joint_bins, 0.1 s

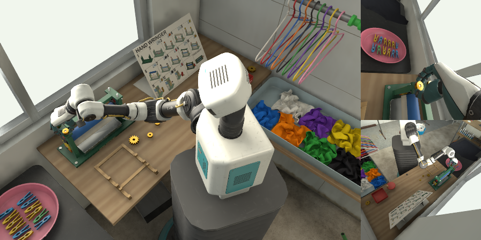R joints 22 39 111 28 -89 12, 506 -419 205, 3 -12 -99, 100 -7 4, 20, tips 15 30 124, 24 64 125, 7 67 126, -10 43 56, -22 42 51. Torso joints 364. Base. Camera 302 469 1255, -19 -59 -78, -95 31 0

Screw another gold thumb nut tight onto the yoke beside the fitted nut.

128 128 128 128 128 128 71 128 127 128 128 129 128 128 129 128 128 128 128 128 128 128 128 128 128 128
